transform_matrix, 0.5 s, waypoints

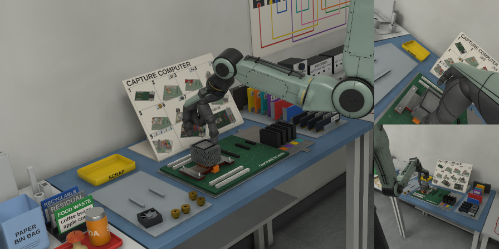R 553 152 932, 0 0 -100, 100 4 0, 62, tips 20 0 149, 20 111 150, 8 52 90, -13 48 80. Base. Camera -511 1007 1493, 74 -56 -36, -63 -76 -11
matrix: -0.040 0.999 -0.005 0.553 0.999 0.040 0.004 0.152 0.004 -0.005 -1.000 0.932; gripper: 0.062; thumb: 0.020 0.000 0.149; index: 0.020 0.111 0.150; middle: 0.008 0.052 0.090; ring: -0.013 0.048 0.080
base: 0.000 0.000 0.000

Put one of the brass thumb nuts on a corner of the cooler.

matrix: -0.140 0.990 -0.004 0.556 0.990 0.140 0.002 0.180 0.003 -0.004 -1.000 0.947; gripper: 0.036; thumb: 0.020 0.020 0.149; index: 0.020 0.094 0.150; middle: 0.008 0.053 0.089
base: 0.000 0.000 -0.001
